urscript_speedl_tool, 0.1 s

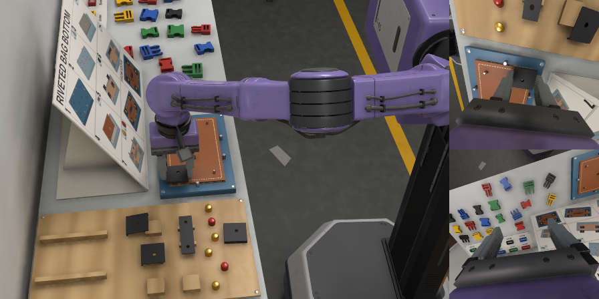R -141 744 1304, 0 100 0, 4 0 -100, 94. L -93 954 885, 0 100 0, -99 0 -12, 44. Base. Camera 1848, 1 71 70, 100 -1 0

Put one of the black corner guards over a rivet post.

speedl(in_tool([0.000, 0.000, 0.000, 0.00, 0.00, 0.00]), a=5) # right
rq_move(0) # right
speedl(in_tool([0.000, 0.003, 0.010, 0.00, 0.00, 0.00]), a=5) # left
rq_move(162) # left
set_base([0.000, 0.000, 0.00])
